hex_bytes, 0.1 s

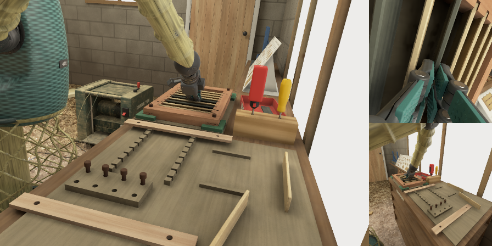R 61 294 1029, 19 71 68, 19 -71 68, 5. Base. Camera 344, 3 36 93, 100 -7 0

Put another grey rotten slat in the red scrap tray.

80180176F800800800FEE800800800
